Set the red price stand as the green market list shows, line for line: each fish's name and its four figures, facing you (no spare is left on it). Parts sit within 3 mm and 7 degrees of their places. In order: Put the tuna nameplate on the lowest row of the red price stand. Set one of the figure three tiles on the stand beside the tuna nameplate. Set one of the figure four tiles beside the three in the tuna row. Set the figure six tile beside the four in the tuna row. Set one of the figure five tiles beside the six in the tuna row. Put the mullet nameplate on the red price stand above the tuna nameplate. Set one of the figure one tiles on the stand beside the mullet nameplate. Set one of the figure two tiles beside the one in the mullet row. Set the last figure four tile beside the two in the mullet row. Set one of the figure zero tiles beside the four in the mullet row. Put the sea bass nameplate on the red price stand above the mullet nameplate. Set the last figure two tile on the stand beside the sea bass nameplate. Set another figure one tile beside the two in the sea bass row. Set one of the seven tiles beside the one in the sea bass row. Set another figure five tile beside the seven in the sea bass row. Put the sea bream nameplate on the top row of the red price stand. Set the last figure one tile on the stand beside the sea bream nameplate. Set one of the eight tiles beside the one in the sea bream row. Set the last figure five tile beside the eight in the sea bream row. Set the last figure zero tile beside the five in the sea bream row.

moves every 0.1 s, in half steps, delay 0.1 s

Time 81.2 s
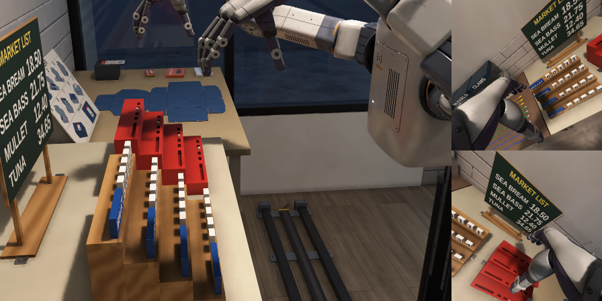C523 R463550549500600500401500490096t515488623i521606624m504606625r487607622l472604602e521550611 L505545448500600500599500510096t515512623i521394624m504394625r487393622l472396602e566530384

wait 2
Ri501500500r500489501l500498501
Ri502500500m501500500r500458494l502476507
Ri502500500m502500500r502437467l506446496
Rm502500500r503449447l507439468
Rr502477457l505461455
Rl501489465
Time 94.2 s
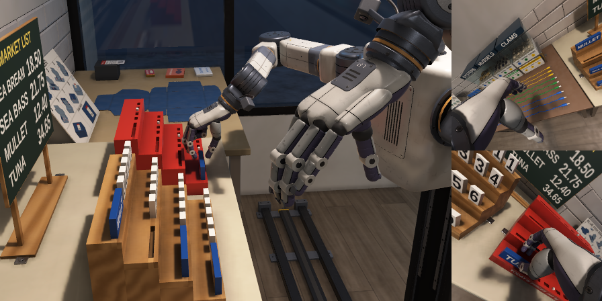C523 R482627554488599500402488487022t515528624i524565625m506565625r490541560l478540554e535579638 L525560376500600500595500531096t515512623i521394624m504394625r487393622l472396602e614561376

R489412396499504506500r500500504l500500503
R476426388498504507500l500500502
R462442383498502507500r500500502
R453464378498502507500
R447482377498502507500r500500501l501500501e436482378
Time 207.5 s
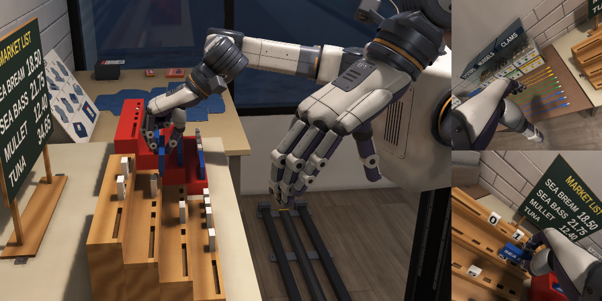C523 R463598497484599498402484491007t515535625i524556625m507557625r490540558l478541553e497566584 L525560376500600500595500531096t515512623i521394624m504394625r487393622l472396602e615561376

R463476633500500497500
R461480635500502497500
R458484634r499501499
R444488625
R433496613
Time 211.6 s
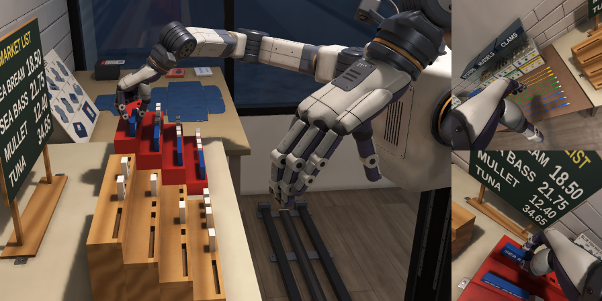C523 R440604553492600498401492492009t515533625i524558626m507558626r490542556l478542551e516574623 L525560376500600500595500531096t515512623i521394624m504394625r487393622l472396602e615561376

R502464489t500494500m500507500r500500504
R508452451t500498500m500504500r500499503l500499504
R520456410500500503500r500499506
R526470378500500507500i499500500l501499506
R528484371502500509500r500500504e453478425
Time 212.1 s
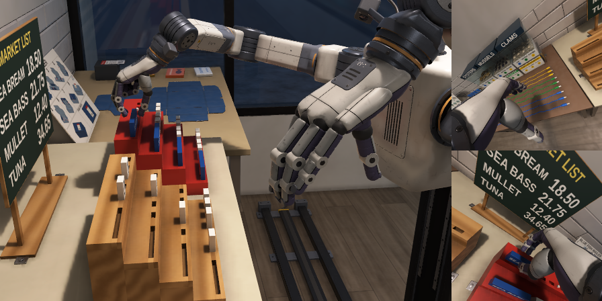C523 R442596544492600497401492492023t515528625i524565626m507565626r490541560l478540554e512571617 L525560376500600500595500531096t515512623i521394624m504394625r487393622l472396602e614561376

R530494367501498512500r500500502l501499504
R528494368501498512500r500500502
R522496370500498510500r500500502
R514496369499500508500
R501504372500500507500
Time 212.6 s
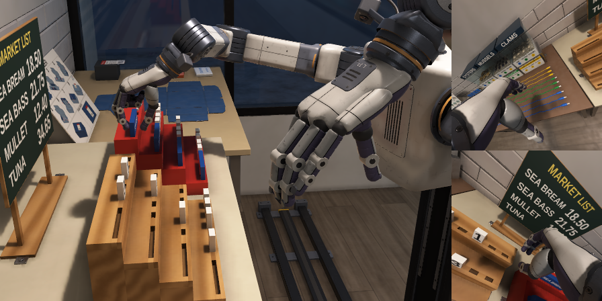C523 R448593511483599498402483491022t515528625i523565626m507565626r490540565l479539559e500566594 L525560376500600500595500531096t515512623i521394624m504394625r487393622l472396602e615560376

R489514383
R489534416
R493550450498500501500
R496548481
R498536497
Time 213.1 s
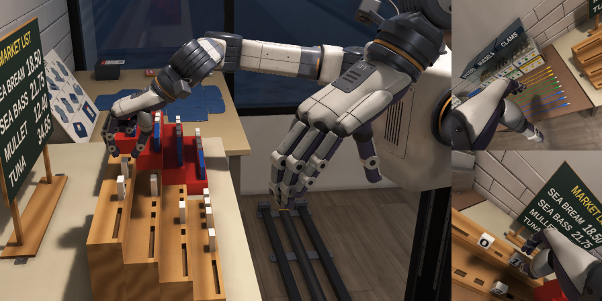C523 R447599485480598499403480491022t515528625i523565626m507565626r490540566l479539559e496567571 L525560376500600500595500531096t515512623i521394624m504394625r487393622l472396602e615560376

hold
hold
R500500500
hold
hold
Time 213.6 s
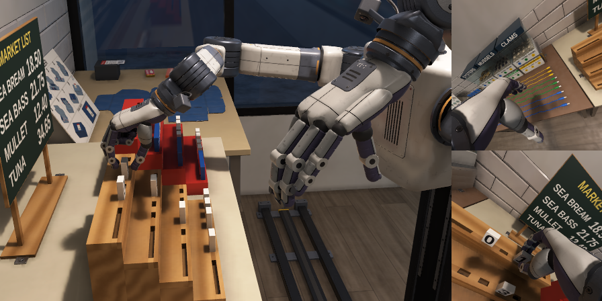C523 R447603485479598498403479491022t515528625i523565626m507565626r490540566l479539559e495569570 L525560376500600500595500531096t515512623i521394624m504394625r487393622l472396602e615560376

hold
hold
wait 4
Rt500506500i500495500m500495500
Ri500494500m500494500
Rt500506500i500494500m499494500
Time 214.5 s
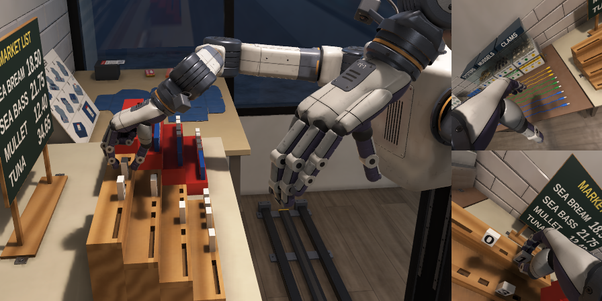C523 R447604485479598498403479491020t515529625i523564626m507565626r490540566l479539559e495569571 L525560376500600500595500531096t515512623i521394624m504394625r487393622l472396602e615560376

R500500500500500497500t500506500i500494500m499494500
Rt500504500i500494500m500494500
R500498500t501504499i500498499m500498499
R500482500t501510496i499496498m500497497r500500498l500500499
R498462507t502516494i499495497m499495496r500500497l500500497
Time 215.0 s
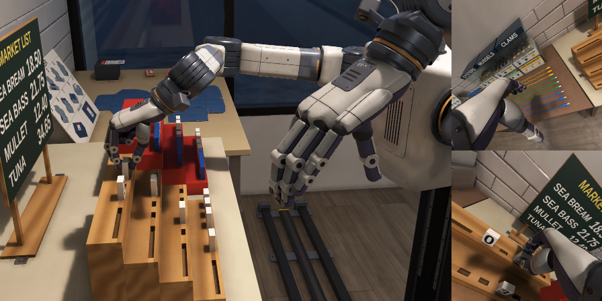C523 R447603485481598498402481491009t515533626i524557626m506557626r490540566l479539559e495569570 L525560376500600500595500531096t515512623i521394624m504394625r487393622l472396602e615560376

R494448542t502516494i499493497l501500497
R493444583499500498500m500493497r500500497
R490450616t501514495i498492497r500500497l501501498
R488460627500498497500l501500498
R486468631501498494500r500500497l500500498
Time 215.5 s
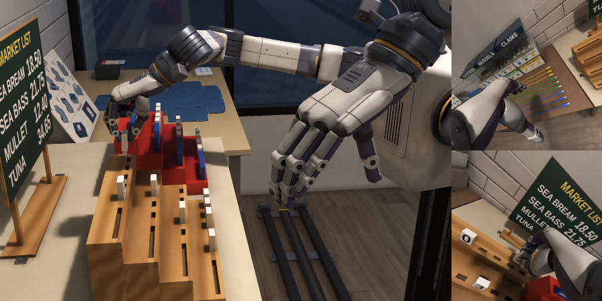C523 R445592499481598498402481491007t515536624i524558625m507558625r490540562l479539556e497565583 L525560376500600500595500531096t515512623i521394624m504394625r487393622l472396602e615560376

R486472628501500494500l500500498
R486474628501500494500
R488480630501500494500i499493498r500501497l500501498
R486484634501500494500
R486490631501500494500
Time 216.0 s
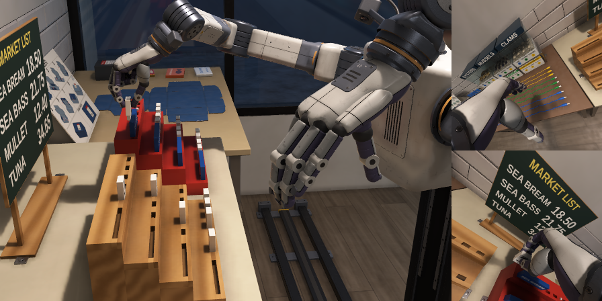C523 R442585532485599498402485490007t515535624i523558625m507558625r490540559l479540553e507565609 L525560376500600500595500531096t515512623i521394624m504394625r487393622l472396602e615560376

R486496631
R486504628500500497500r500501499l500501499
R487524622
R490544603
R495562569t502515495r499502499
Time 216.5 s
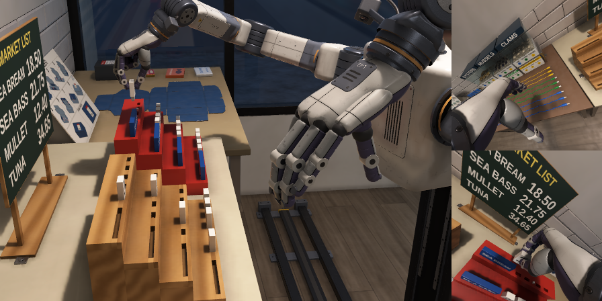C523 R439585565488599498401488490007t515535624i524558625m507558625r490542556l478541551e521569627 L525560376500600500595500531096t515512623i521394624m504394625r487393622l472396602e615560376

R497568532
R499556508
R498536501
R499518498
hold
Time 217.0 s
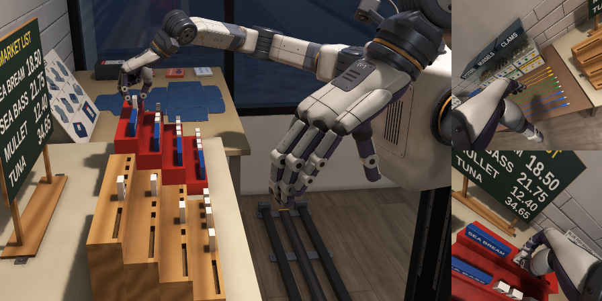C523 R438599575488599498401488490007t515535624i524558625m507558625r490543556l478541551e527574633 L525560376500600500595500531096t515512623i521394624m504394625r487393622l472396602e615560376

hold
hold
hold
hold
R500498500
hold
R500498500
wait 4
R503504500498500501500
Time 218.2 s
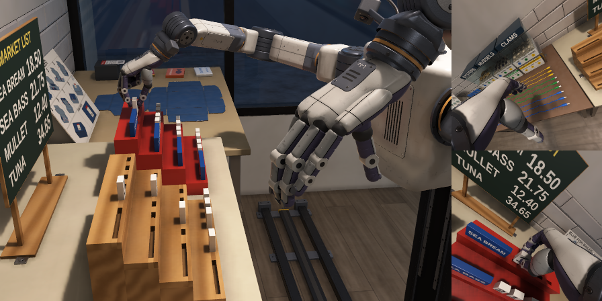C523 R438600575488599498401488490007t515535624i524558625m507558625r490543556l478541551e527574633 L525560376500600500595500531096t515512623i521394624m504394625r487393622l472396602e615560376

R503508500497500502500
R501510502
R500512500
R500512500
R500514500
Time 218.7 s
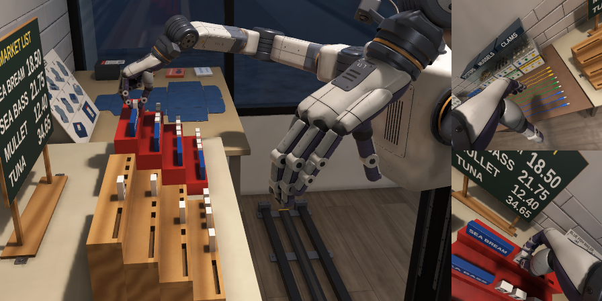C523 R438602575487599497401487490007t515536624i524558625m507558625r490543556l478541551e528575634 L525560376500600500595500531096t515512623i521394624m504394625r487393622l472396602e615560376

R500512500
R502508499
hold
hold
R500500500t501513496m499495498
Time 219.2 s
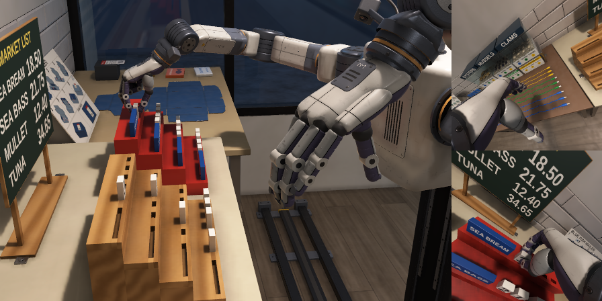C523 R438604575487599497401487490007t515536624i524558625m507558625r490543556l478541551e529575634 L525560376500600500595500531096t515512623i521394624m504394625r487393622l472396602e615560376

Rt501505498i500497499m500498499
Rt500499500i500501500m500501500
R500496500500500497500t500497500i500503500m500503500
R500478500t500496500i500505500m500505500
R502456493t500494500i500507500m500506500r500498504l500500502
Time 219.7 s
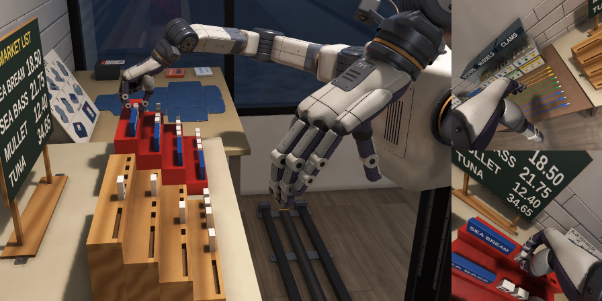C523 R438603575488599497401488490012t515533624i524560625m507560625r490543556l478541551e528575634 L525560376500600500595500531096t515512623i521394624m504394625r487393622l472396602e615560376

R520438467501500502500t500496500i500505500r500499503l500499503
R543438435r500498507l501498506
R561472409500500503500r500500504e477486480
R571512391500500503500r500500504l500500503e476490478
R574540389501500504500r500500502l500500502
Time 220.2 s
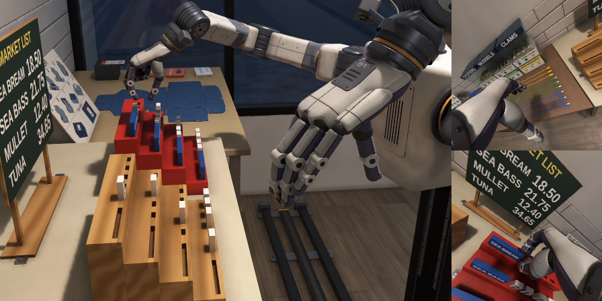C523 R447592561487599497401487490022t515528624i524565625m507565625r490541562l479539557e524572631 L525560376500600500595500531096t515512623i521394624m504394625r487393622l472396602e615560376

R574546389501500504500r500500502
R574548389501500504500
R573548387500500503500r500500501l501500501
R574548386500500503500r500499501
R574548389501500504500e437504407
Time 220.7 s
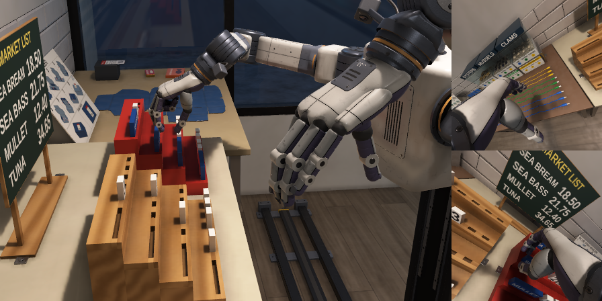C523 R466604532483598498402482490022t515528624i524566625m507565625r490541565l479539559e514573620 L525560376500600500595500531096t515512623i521394624m504394625r487393622l472396602e615561376

R573550390501500504500r500499501
R573552390500500503500
R567560399
R560572410500500500500e464514389
R536582445e482514426
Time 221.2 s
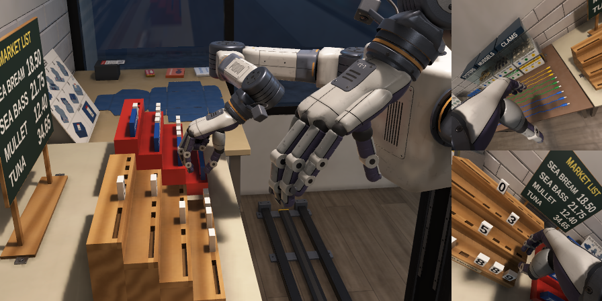C523 R484618505480598498403480491022t515528624i524566625m507565625r490540566l479539559e499577592 L525560376500600500595500531096t515512623i521394624m504394625r487393622l472396602e614561376

R514582479e495526466
R502568499500500500500e500534493
R500544503e502524496
R500522500e500512500
R500506500e500500503
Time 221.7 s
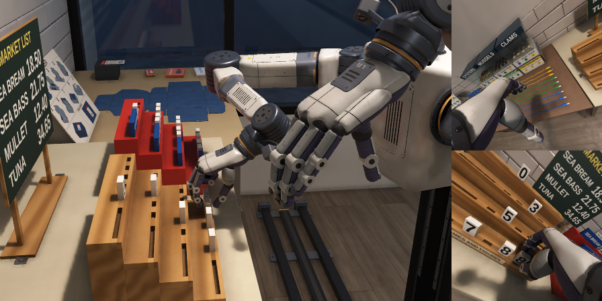C523 R488635500479598498403479491022t515528624i524566625m507565625r490540566l479539559e497582582 L525560376500600500595500531096t515512623i521394624m504394625r487393622l472396602e615561376

R500500500
hold
hold
Rt500505500i500495500m500495500
hold
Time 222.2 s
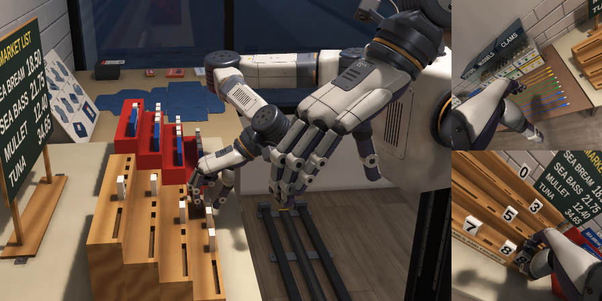C523 R488635500479598498403479491022t515528624i524565625m507565625r490540566l479539559e496582582 L525560376500600500595500531096t515512623i521394624m504394625r487393622l472396602e614561376

R500500500499500498500t500505500i500494500
Rt500504500i500494500m499495500
R500500500500500497500t500504500i500494500m500495500
R500496500t500499500i500498500m500495500
R499480498t500504499i499498499m500499500
